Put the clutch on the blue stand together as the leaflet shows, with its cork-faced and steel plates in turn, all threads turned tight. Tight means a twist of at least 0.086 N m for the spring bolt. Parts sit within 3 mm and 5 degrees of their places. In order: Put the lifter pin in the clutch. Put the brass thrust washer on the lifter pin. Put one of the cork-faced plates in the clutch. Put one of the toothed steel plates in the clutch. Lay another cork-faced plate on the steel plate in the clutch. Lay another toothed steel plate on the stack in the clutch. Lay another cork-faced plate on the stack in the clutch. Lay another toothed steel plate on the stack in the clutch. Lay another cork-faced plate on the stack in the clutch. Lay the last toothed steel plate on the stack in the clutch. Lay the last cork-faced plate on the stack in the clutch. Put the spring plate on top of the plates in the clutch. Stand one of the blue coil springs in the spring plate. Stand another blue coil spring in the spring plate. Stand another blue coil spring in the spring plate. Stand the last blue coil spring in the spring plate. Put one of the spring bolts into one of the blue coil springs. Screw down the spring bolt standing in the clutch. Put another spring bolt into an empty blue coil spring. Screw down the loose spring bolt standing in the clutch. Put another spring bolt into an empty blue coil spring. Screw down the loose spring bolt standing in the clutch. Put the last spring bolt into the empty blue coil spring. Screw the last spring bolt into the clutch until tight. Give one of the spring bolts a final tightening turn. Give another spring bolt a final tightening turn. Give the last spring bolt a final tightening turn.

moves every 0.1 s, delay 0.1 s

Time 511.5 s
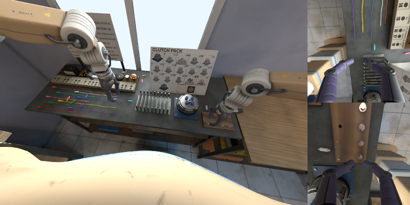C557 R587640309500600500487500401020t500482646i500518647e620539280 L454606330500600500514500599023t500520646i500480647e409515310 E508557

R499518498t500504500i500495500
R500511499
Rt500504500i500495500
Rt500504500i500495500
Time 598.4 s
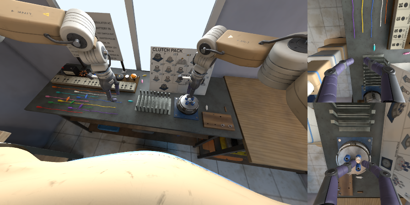C557 R556617342500600500513500599012t500486645i500514646e581530297 L454606330500600500514500599023t500520646i500480647e409515310 E508557

R523500483500462500500
R528507480500454500500
R529509478500452500500i500501501
R530510477500450500500
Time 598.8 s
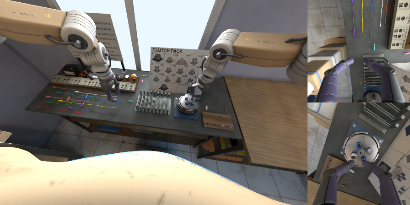C557 R566621335500600501451499587018t500482646i500517646e595528294 L454607330500600500514500599023t500520646i500480647e409516310 E508557

R529510478499450500500
R529509479499451500500e522493490
R529509479500451500500e521491489
R530509478500450500500e524499487
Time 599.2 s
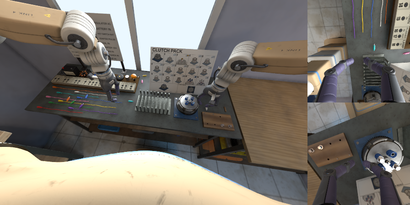C557 R579625326500600500405500532019t500482646i500518647e606524289 L454607330500600500514500599023t500520646i500480647e409515310 E508557

R530510478500449500500e527509485
R530510478500449500500e526510484
R530510478500450500500e524510483
R529509478500450500500e525511481
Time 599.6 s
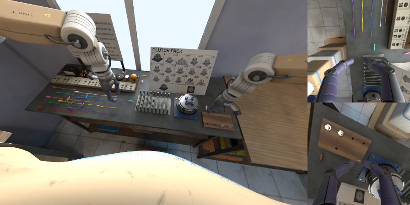C557 R590629318499600500405500467019t500482646i500518647e616527283 L454606330500600500514500599023t500520646i500480647e408516310 E508557

R528509478500451499500e523511481
R527508480500453499500e520510482
R524508481500457500500e518513481
R520506485500464500500
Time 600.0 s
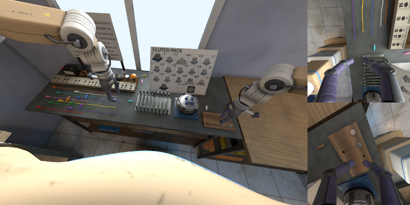C557 R603634309499600500455500410019t500482646i500518647e628532272 L454606330500600500514500599023t500520646i500480647e408515310 E508557

R516505488500472500500
R511503492501480499500e506505492
R506500495501489499500e504506495
R502499497500495500500e501504499
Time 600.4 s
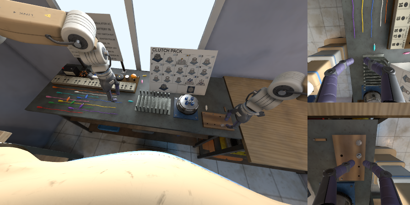C557 R608636306500600500484500401019t500482646i500518647e631534268 L454607330500600500514500599023t500520646i500480647e408516310 E508557

hold
hold
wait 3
R498499499
hold
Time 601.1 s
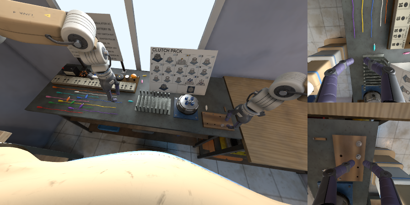C557 R609636305500600500487500401019t500482646i500518647e632534268 L454606330500600500514500599023t500520646i500480647e408515310 E508557

R498498499
hold
hold
R499509500
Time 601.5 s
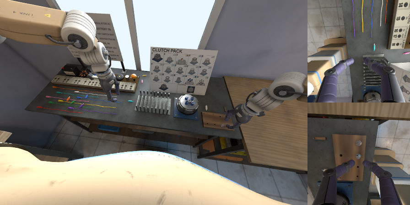C557 R608636305500600500487500401019t500482646i500518647e632534268 L454606330500600500514500599023t500520646i500480647e408515310 E508557

R499520500
R499522500
R499518500t500504501i500494500
R499510499
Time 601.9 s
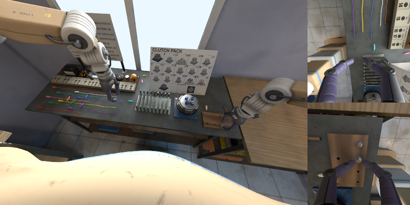C557 R608645306500600500487500401017t500483646i500517647e630540270 L454606330500600500514500599023t500520646i500480647e408515310 E508557

Rt500505500i500494499
Rt500506500i500494500
Rt500504500i500499500
R500499499500499500500t500505498i500492497
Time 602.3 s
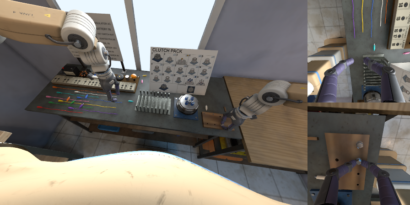C557 R608646306500600500487500401009t500487647i500513647e630540270 L454606330500600500514500599023t500520646i500480647e408516310 E508557

Rt500509495i500485493
Rt500513493i500479489
Ri500480490
R499495499
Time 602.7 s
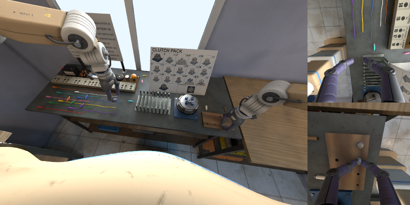C557 R608646306499600500487500401006t500488646i500511646e629540270 L454606330500600500514500599023t500520646i500480647e408516310 E508557

R499490499
R499487499
R498486499500499500500
R494482502500493500500
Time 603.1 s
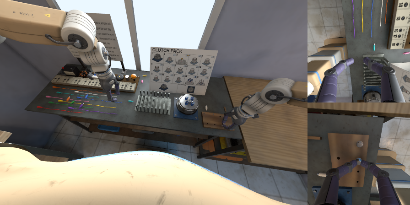C557 R608642306500600500488500401006t500488646i500511646e630538269 L454606330500600500514500599023t500520646i500480647e408515310 E508557

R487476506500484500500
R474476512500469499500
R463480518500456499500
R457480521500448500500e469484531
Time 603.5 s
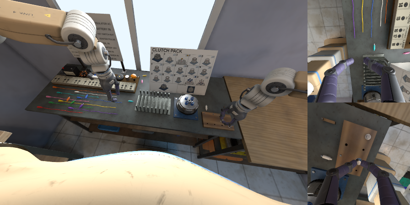C557 R598633311500600500531500405006t500488646i500511646e625532276 L454606330500600500514500599023t500520646i500480647e408515311 E508557

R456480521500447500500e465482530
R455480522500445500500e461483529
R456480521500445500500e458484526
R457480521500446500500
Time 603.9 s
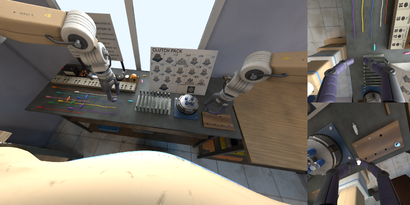C557 R580625321500600500589500455004t500489645i500510646e610524287 L454607330500600500514500599023t500520646i500480647e409515310 E508557

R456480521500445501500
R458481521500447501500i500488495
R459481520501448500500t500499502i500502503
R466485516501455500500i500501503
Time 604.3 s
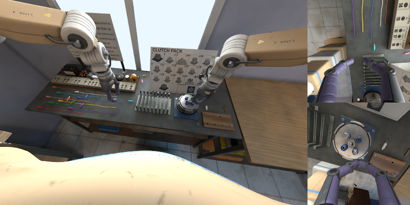C557 R561617330500600500595500533000t500492644i500505644e591518293 L454606330500600500514500599023t500520646i500480647e409515310 E508557

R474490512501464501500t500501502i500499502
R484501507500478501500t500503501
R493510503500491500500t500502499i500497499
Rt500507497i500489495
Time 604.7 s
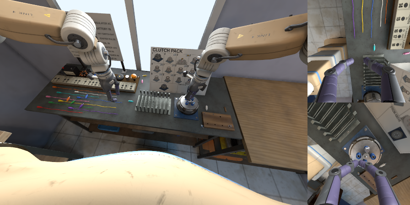C557 R553617334500600499577500564000t500492647i500506647e582518295 L454606330500600500514500599023t500520646i500480647e409515310 E508557

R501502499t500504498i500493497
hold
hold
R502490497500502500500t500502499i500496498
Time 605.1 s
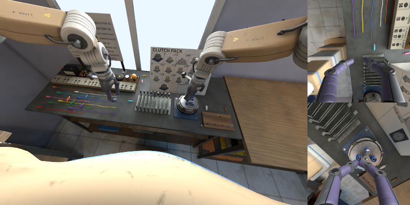C557 R553618334500600500577500564000t500492646i500505647e582518296 L454606330500600500514500599023t500520646i500480647e409515310 E508557

R503483495500507500500t500495500i500505500
R505487493500522500500t500485500i500516500
R506495492500538500500t500483500i500519500
R508500490500549500500
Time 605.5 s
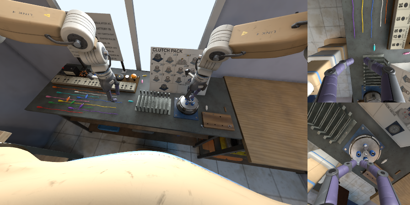C557 R555614332500600500593500537020t500480646i500516646e586516295 L454606330500600500514500599023t500520646i500480647e409515310 E508557

R510502488500552500500
R510502488500552500500
R510502488500553500500
R510503487499554500500
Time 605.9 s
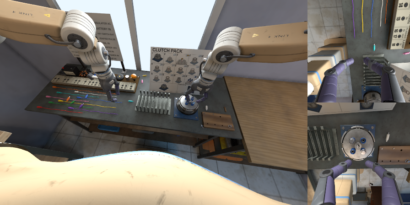C557 R559615328500600500592500461034t500474646i500525646e594521293 L454606330500600500514500599023t500520646i500480647e409515310 E508557

R509503487499553500500
R509502488500553500500e514507496
R510502488500554500500e511503496
R510502488500554500500e510502496
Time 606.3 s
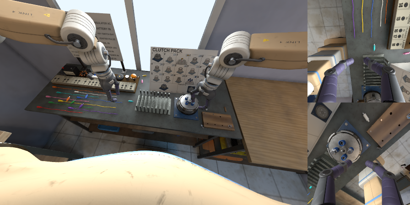C557 R563616323500600500537500407034t500474646i500525646e601524291 L454606330500600500514500599023t500520646i500480647e409515310 E508557

R509502488500554500500e509500496
R509502487499554500500e509502496
R509501488499554500500e510506496
R509502488500553500500e511502495
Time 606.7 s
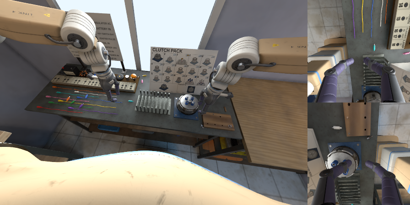C557 R567618318500600500459500409034t500474646i500525646e606525289 L454607330500600500514500599023t500520646i500480647e409516310 E508557

R509503487500553500500e510502495
R509502488499554499500e509503496
R509502488499553499500e505500497
R509503488499553497500e503501499
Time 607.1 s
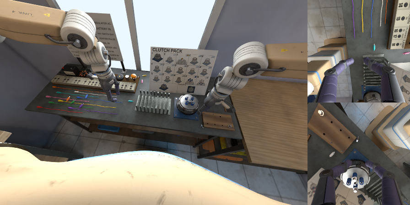C557 R571619314501600500406501465034t500474646i500525646e610525287 L454606330500600500514500599023t500520646i500480647e409515310 E508557

R508502489498553496500e499497501
R508502489497554496500e496499502
R508502489497552496500e498499501
R508503489498553495500e498501501
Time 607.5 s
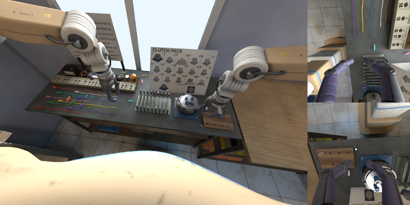C557 R574621309505600494409507542034t500474646i500525646e610525287 L454607330500600500514500599023t500520646i500480647e409516310 E508557

R508504490498553495500e500507500
R507505492498550496500e503509499
R506509493498544497500e503509499
R505524493499527498500e501517501
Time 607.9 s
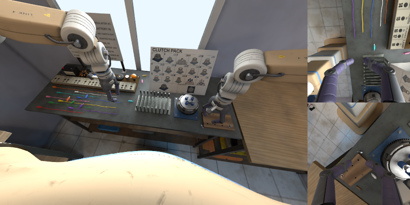C557 R577624306504599487461513591034t500474646i500525646e611528287 L454606330500600500514500599023t500520646i500480647e409515310 E508557

R504537493e498525502
R502535496e495523503
R501527498501500500500
R500514498
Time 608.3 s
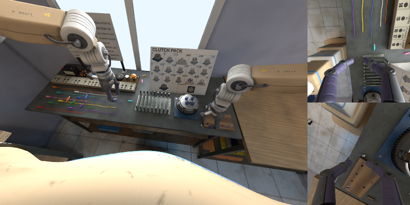C557 R578639304504599486469514594034t500474646i500525646e610537287 L454606330500600500514500599023t500520646i500480647e409515310 E508557

R500504498
hold
hold
R499507500
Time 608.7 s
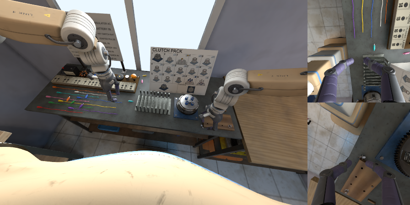C557 R579640304504599487469514594034t500474646i500525646e610538287 L454606330500600500514500599023t500520646i500480647e409515310 E508557

R499516500500499500500
R499517500
R500512499
R500511499
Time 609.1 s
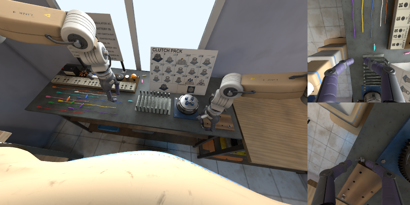C557 R578647304504599487469514594034t500474646i500525646e608543288 L454606330500600500514500599023t500520646i500480647e409515310 E508557

R500509499
R500505499
R500501499
hold
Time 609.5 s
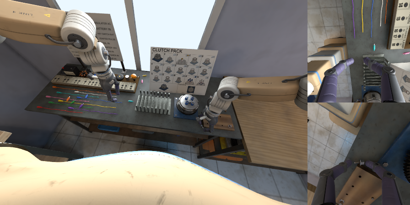C557 R578650305504599487468514594034t500474646i500524646e607545288 L454606330500600500514500599023t500520646i500480647e409515310 E508557

Rt500505500i500496500
hold
Rt500505500i500496500
Rt500505500i500496500
Rt500505500i500496500
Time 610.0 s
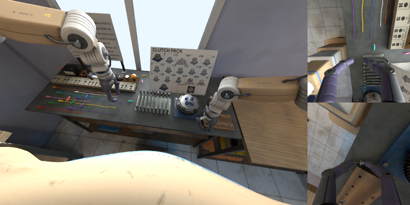C557 R578650305504599487468514594025t500480646i500521646e607545288 L454606330500600500514500599023t500520646i500480647e409515310 E508557

Rt500501500i500499500
Rt500503498i500495498
Rt500504498i500493498
Rt500506498i500493498
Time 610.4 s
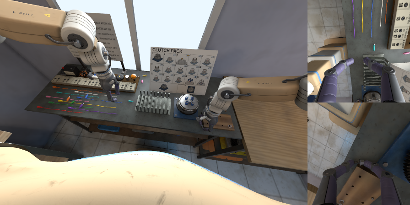C557 R578650305504599487468514594022t500481646i500520646e607545288 L454606330500600500514500599023t500520646i500480647e409515310 E508557

Rt500505499
hold
R499497498
R499496499
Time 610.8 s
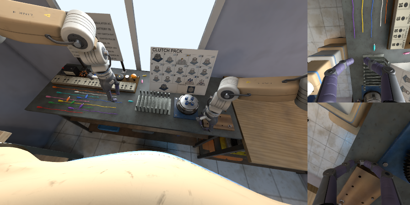C557 R578649304504599487468514594021t500481646i500519646e607545288 L454606330500600500514500599023t500520646i500480647e409515310 E508557

R499496499
R499496499
hold
hold
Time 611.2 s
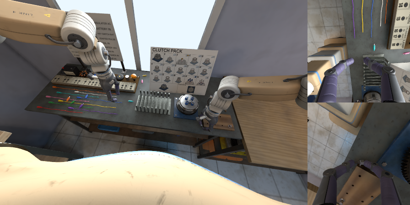C557 R578648305504599487468514594021t500481646i500519646e607544288 L454606330500600500514500599023t500520646i500480647e409515310 E508557

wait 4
R501499498
hold
hold
hold
R499493499
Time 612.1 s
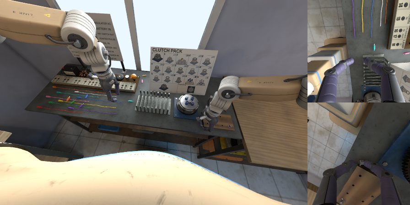C557 R578649304504599487468514594021t500481646i500519646e607544288 L454606330500600500514500599023t500520646i500480647e409515310 E508557

R499487499
R500484500
R501486500500499500500
R502490500500494500500
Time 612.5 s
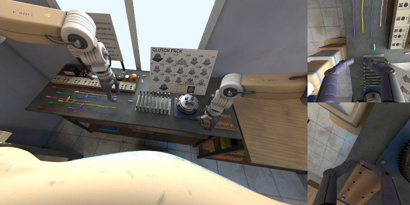C557 R578645305504599487468514594021t500481646i500519646e608541288 L454606330500600500514500599023t500520646i500480647e409515310 E508557

R503493501500486500500
R505495503500477500500e493491505
R507497503500470500500e493491505
R509497504500465500500e496496503
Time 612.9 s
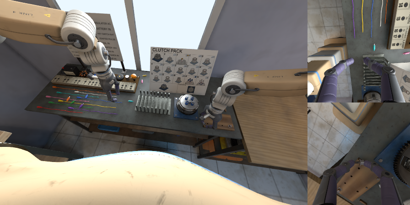C557 R580642306507599488446514583021t500481646i500519646e607537289 L454606330500600500514500599023t500520646i500480647e409515310 E508557

R509498504500464500500e500501500
R510498504500465499500e501502499
R510499504500465499500e503503498
R510499504500465500500e505499497
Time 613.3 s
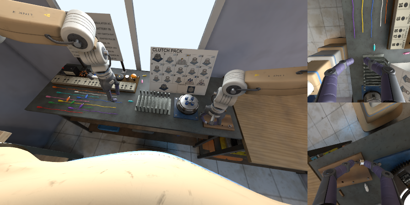C557 R584641308513599494411514544021t500481646i500519646e609538288 L454607330500600500514500599023t500520646i500480647e409516310 E508557

R509499504500465500500e508500495
R509499505501465500500e508501495
R510500504501465500500e508501495
R510500504501464500500e512502492
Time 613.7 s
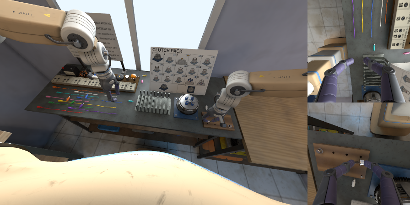C557 R588642311514599501401514494021t500481646i500519646e612537286 L454606330500600500514500599023t500520646i500480647e409515310 E508557

R510500504500465500500e510502493
R510500504500464500500
R510500505501465500500e512500491
R510500504501465500500e511503491
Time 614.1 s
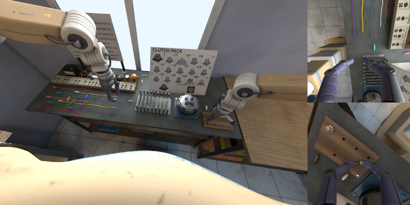C557 R592642313511599508418514445021t500481646i500519646e618537282 L454607330500600500514500599023t500520646i500480647e409516310 E508557

R509500504500465500500e512502490
R509500504500468500500e510504491
R507500503501474500500e508505492
R505500502501481500500
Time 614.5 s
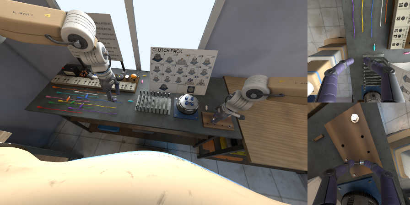C557 R596643316506599512453513413021t500481646i500519646e622538278 L454606330500600500514500599023t500520646i500480647e408515310 E508557

R503502501501488500500
R501504499
R500504499
R500502499500500500500
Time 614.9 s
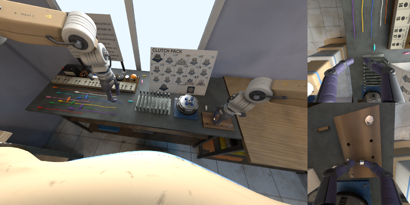C557 R597645316504599513466514407021t500481646i500519646e623540277 L454607330500600500514500599023t500520646i500480647e409516310 E508557

hold
R499499499
hold
hold
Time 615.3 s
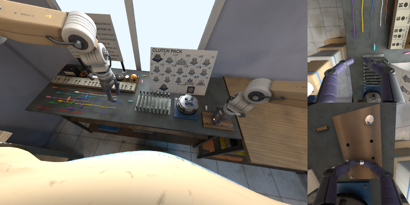C557 R597646316504599513466514407021t500481646i500519646e623540277 L454607330500600500514500599023t500520646i500480647e409516310 E508557

hold
Rt500502499i500497499
Rt500501500i500499500
Rt500498500i500502500
Rt500496500i500504500
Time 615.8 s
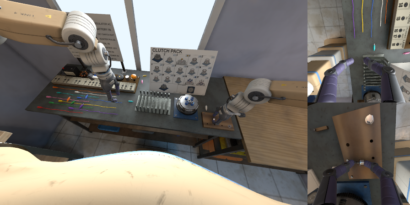C557 R597646316504599513466514407023t500481646i500520646e623540277 L454607330500600500514500599023t500520646i500480647e409516310 E508557

hold
hold
Ri500503500
hold
